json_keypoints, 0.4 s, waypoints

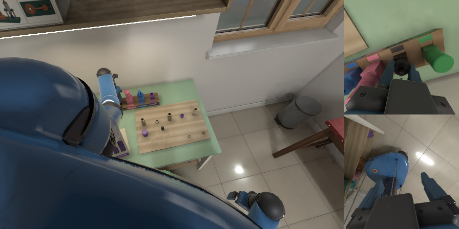R 230 -235 131, 0 0 -100, -8 -100 0, 94. L 420 656 85, 0 -1 -100, -19 98 0, 35. Base. Head 30 59. Camera 89 34 891, 44 26 -86, 50 -87 0
{"right": {"points": [230.2, -235.0, 251.3, 234.8, -178.6, 131.1, 225.1, -292.2, 131.5]}, "left": {"points": [419.9, 656.8, 205.3, 414.6, 683.3, 85.2, 424.9, 629.0, 85.4]}, "base": [0.0, 0.0, 0.000], "head": [0.525, 1.036]}

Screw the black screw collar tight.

{"right": {"points": [229.9, -234.9, 251.4, 234.5, -178.5, 131.2, 224.9, -292.1, 131.6]}, "left": {"points": [420.2, 657.5, 204.9, 434.3, 675.1, 84.7, 405.5, 637.3, 85.2]}}
